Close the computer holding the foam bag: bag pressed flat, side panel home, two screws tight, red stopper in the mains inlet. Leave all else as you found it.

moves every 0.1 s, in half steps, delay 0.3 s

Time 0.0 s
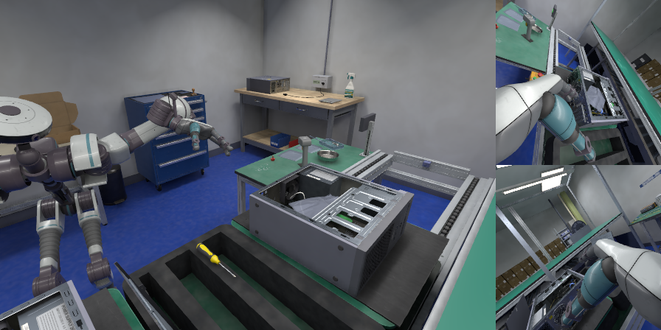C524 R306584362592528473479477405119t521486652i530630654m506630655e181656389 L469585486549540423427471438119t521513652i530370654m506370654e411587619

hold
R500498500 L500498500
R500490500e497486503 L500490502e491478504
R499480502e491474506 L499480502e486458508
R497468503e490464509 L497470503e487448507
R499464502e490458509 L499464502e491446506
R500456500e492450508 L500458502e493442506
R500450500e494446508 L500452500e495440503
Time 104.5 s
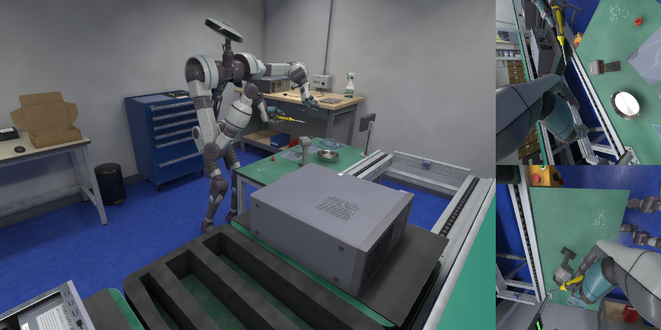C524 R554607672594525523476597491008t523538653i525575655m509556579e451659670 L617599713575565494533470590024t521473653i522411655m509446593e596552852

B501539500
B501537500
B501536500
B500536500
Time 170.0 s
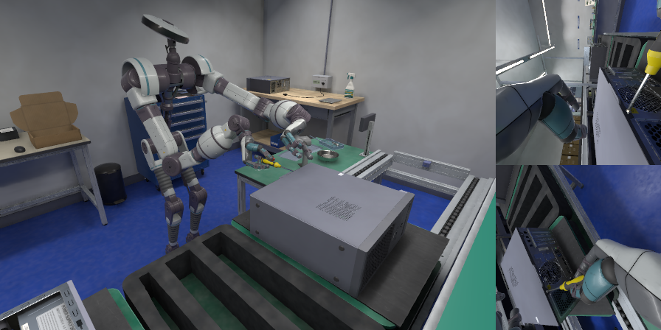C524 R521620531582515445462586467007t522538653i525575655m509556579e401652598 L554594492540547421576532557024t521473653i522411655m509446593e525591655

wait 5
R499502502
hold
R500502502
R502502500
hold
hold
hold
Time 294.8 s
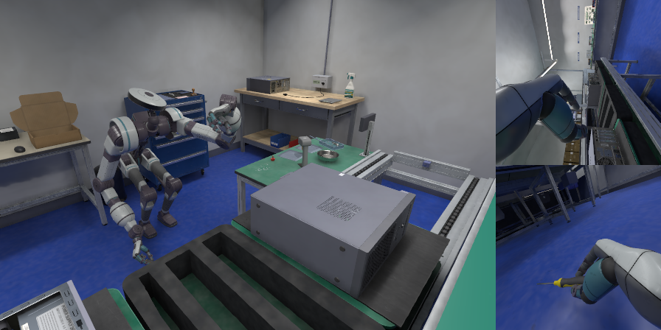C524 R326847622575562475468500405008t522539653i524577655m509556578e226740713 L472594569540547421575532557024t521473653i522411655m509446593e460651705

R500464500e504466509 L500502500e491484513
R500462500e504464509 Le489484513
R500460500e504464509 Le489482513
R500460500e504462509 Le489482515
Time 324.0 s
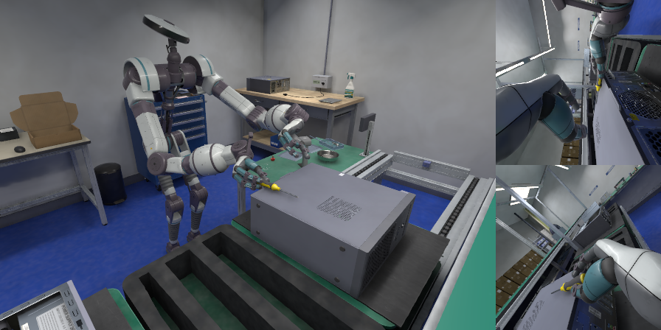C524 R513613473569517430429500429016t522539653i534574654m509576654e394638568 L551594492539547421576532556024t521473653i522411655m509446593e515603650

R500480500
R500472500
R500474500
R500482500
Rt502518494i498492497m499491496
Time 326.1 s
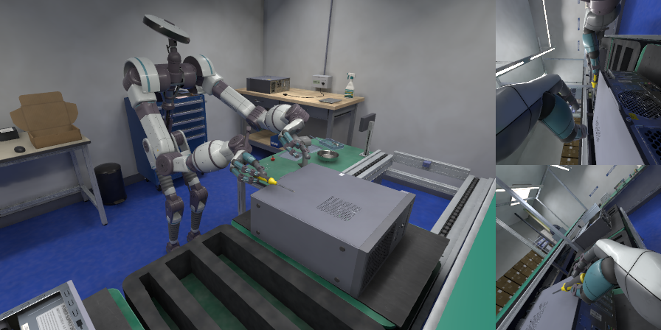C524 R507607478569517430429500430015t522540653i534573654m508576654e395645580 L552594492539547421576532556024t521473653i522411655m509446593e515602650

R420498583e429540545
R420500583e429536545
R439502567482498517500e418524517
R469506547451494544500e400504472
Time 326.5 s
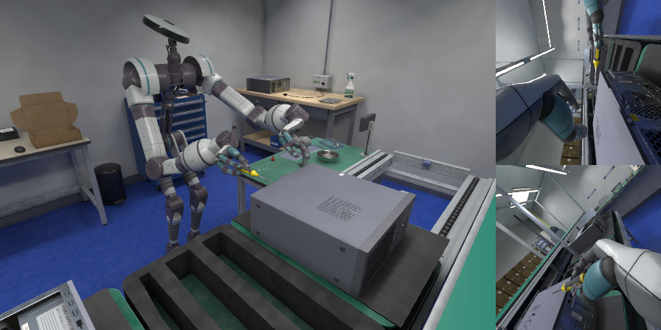C524 R489607497570517430429500429015t522540653i534573654m508576654e379654587 L551594492539547421576532556024t521473653i522411655m509446593e515603650

R492510533433490559500e391486437
R501512527426488565500e391472423
R503512526424488565500e397462419
R503510528421488564500e404450417
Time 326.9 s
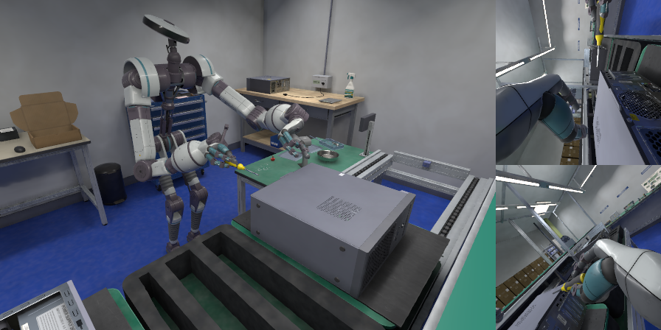C524 R482608506568515428437463432015t522540653i534573654m508576654e360656584 L551594492539547421576532556024t521473653i522411655m509446593e515603650

R505512528421490564500e412442415
R506510525423490561500e422434415
R508512525423490561500e429428417
R510512522421492562500e436420419
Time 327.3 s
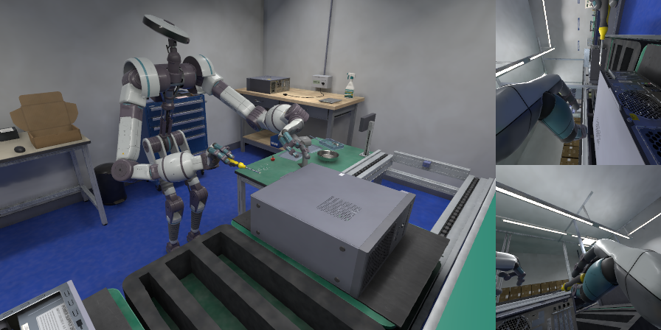C524 R483610512567506426471410466015t522540653i534573654m508576654e341647568 L551594492539547421576532556024t521473653i522411655m509446593e515603650

R512512522421492562500e443416422
R512512522421494562500e450416426
R514512521421494562500e456416433
R515510519421496562500e464418439
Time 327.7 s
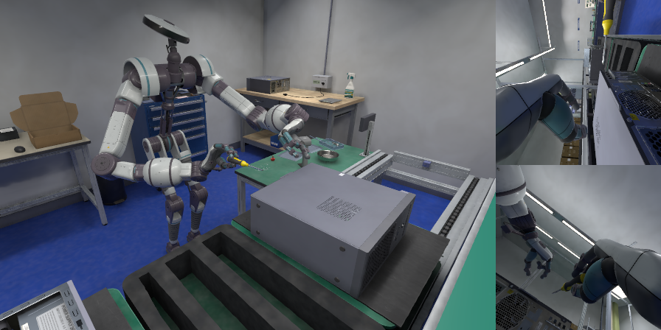C524 R486612518570494429520406528015t522540653i534573654m508576654e328632552 L551594492539547421576532556024t521473653i522411655m509446593e515602650

R519506518423498563500e472424447
R519508518423498563500t501521493m500490496e479438460
R519506516428498558500e488460476
R518504514439498551500e497500503
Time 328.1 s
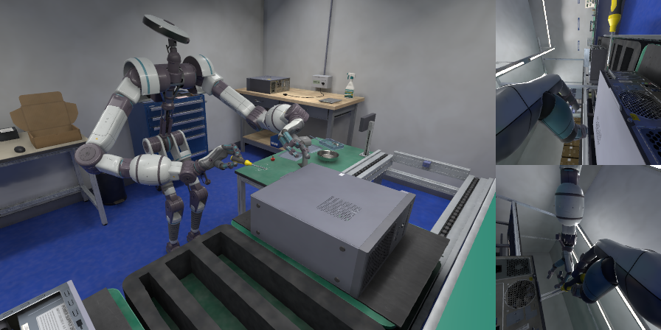C524 R489614522574488434550445566015t522540653i534573654m508576654e321617540 L551594492539547421576532556024t521473653i522411655m509446593e515603650

R519502516447498545500e509554537
R519504516447500545500e527582557
R521504517444502547500e544572549
R523502510439506551500e557542522
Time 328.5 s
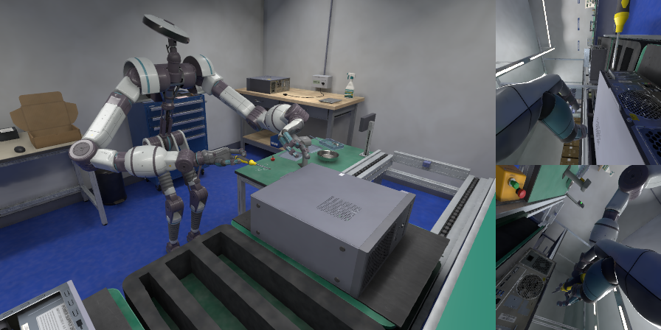C524 R493615526579487441560501580015t521540653i534573654m508576654e321618542 L551594492539547421576532556024t521473653i522411655m509446593e515603650

R528506513434506556500e574518497
R536506518429506562500e592498478
R540502519428508564500e609484468
R542502520426510565500e625474466
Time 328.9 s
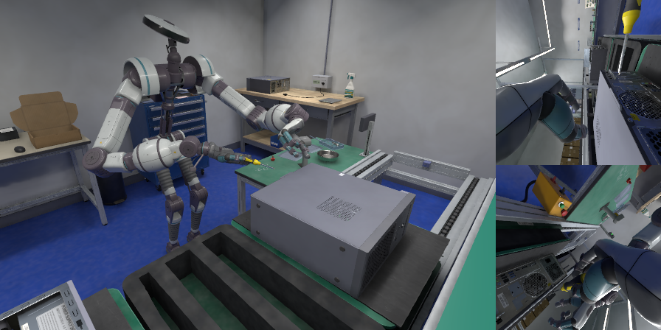C524 R499617530583491445547563561015t521540653i534573654m508576654e331628547 L551594492539547421576532556024t521473653i522411655m509446593e515603650

R543506524428510566500e639470470
R547504523429510568500e652462479
R551504522429512570500e660456490
R549504522436512564500
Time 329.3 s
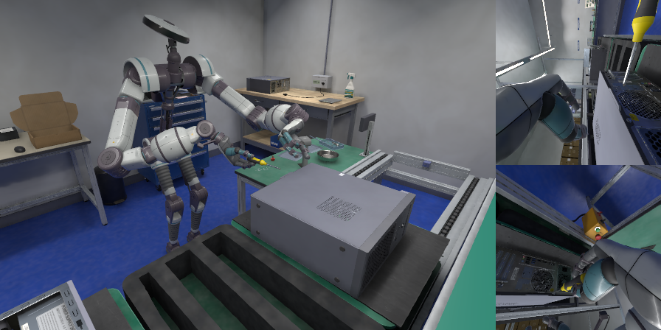C524 R506618533583498444516597520015t521540653i534573654m508576654e355623540 L551594492539547421576532556024t521473653i522411655m509446593e515603650

R531504517462508539500
R512502507488504516500
hold
hold
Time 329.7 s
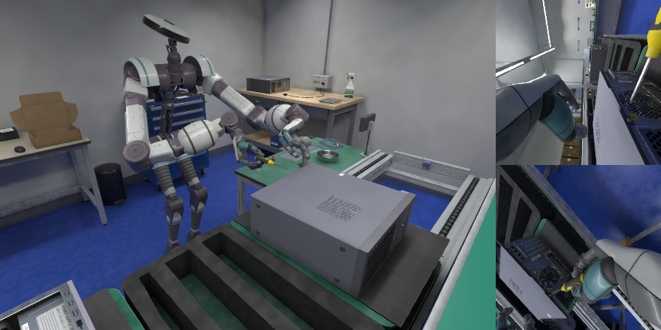C524 R514619537579506438476594477015t521540653i534573654m508576654e382615539 L552594492539547421576532556024t521473653i522411655m509446593e515603650

hold
hold
hold
hold
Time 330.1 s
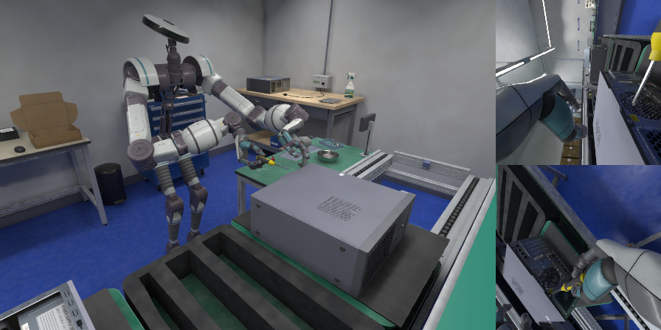C524 R514619537578507438474594477015t521540653i534573654m508576654e383615539 L551594492539547421576532556024t521473653i522411655m509446593e515602650

hold
R503500495501500498500
R508502492503500497500
R515502488505500497500
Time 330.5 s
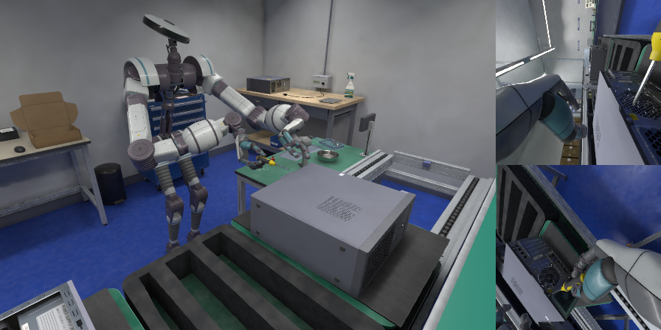C524 R514619537578507438474594478015t521540653i534573654m508576654e383615539 L551594492539547421576532556024t521473653i522411655m509446593e515602650

R517502487507498494500
R515502486507498494500
R512502489507500494500
R508500492505500495500
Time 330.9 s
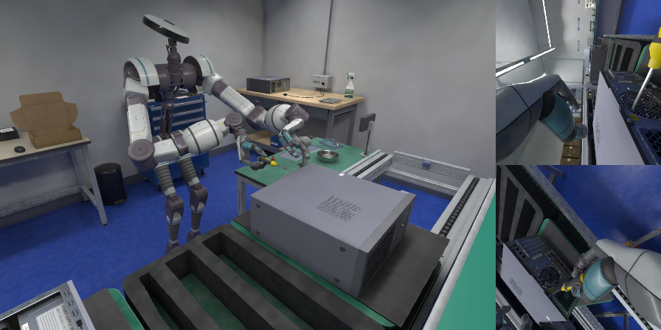C524 R517619535578507438477595481015t521540653i534573654m508576654e383615539 L551594492539547421576532556024t521473653i522411655m509446593e515602650

R505500495503500497500
hold
hold
hold
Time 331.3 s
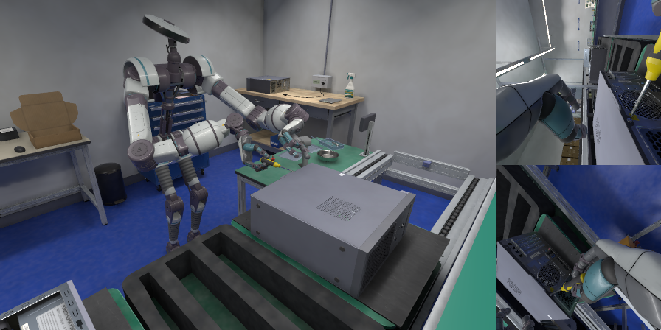C524 R519619533578506438480597484015t521540653i534573654m508576654e383615539 L551594492539547421576532556024t521473653i522411655m509446593e515603650

hold
hold
Rt503521493i497489496
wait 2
R502498501
R504498501
hold
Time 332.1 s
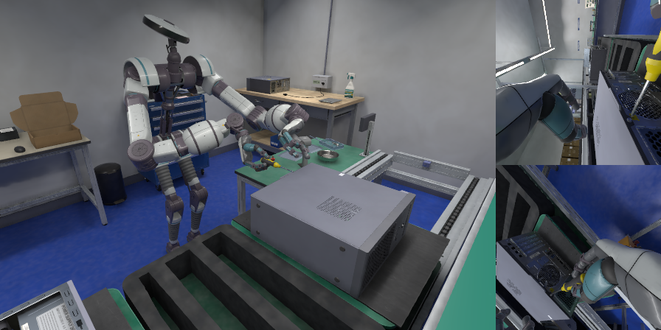C524 R519619532578506438480597485015t521540653i533573654m508576654e383615539 L551594492539547421576532556024t521473653i522411655m509446593e515602650

R502500500
R503498497
R505498497
R505500497
